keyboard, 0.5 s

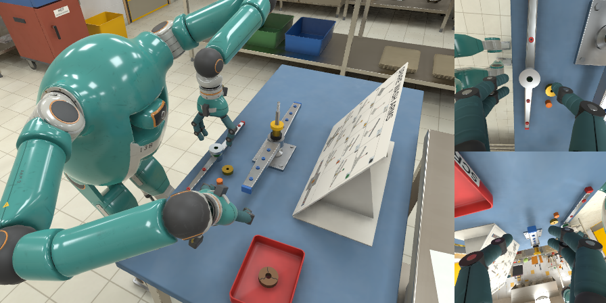R -13 551 459, 27 70 66, -85 -15 50, 58, tips 0 -38 146, 12 37 146, -12 37 147. L -56 582 735, 1 100 0, 89 -1 -46, 69, tips 0 44 146, 12 -42 146, -12 -43 146. Base. Camera 663, -2 66 76, 100 4 0

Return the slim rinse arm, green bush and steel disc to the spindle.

L> a1 f12 s2 x1 thumb 0 -2 0 index 0 2 0 middle 0 2 -1
